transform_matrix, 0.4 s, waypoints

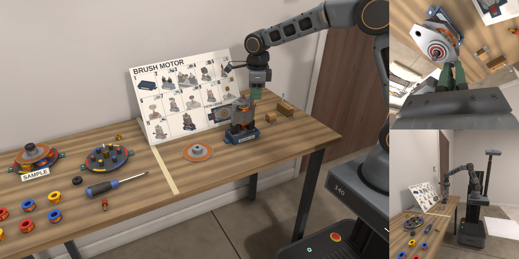R 256 -404 173, -1 2 -100, -53 -85 -1, 9. Base. Camera 777 345 634, -29 -78 -56, -92 39 -6
matrix: 0.848 -0.530 -0.007 0.256 -0.530 -0.848 0.016 -0.404 -0.015 -0.010 -1.000 0.173; gripper: 0.009
base: 0.000 0.000 0.000

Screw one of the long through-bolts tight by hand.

matrix: 0.782 -0.623 -0.005 0.258 -0.623 -0.782 0.018 -0.405 -0.016 -0.011 -1.000 0.174; gripper: 0.024
